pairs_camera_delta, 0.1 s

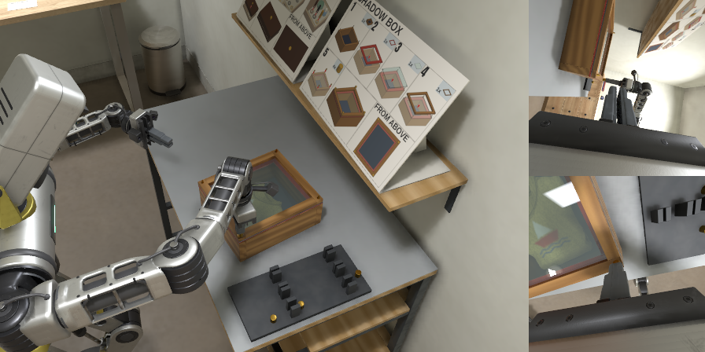R -62 134 1278, 0 70 72, 40 66 -64, 0. L -283 -100 1460, 83 42 -36, 3 -68 -73, 4. Base. Camera 1945, 0 -70 -72

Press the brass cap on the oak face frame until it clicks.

R: position x=+0 y=-1 z=-1 rotation rx=+0.1 ry=-0.3 rz=+0.3 grip=+24 | L: position x=+0 y=+0 z=+0 grip=+3 | base forward=+0 left=+0 turn_left=+0.0
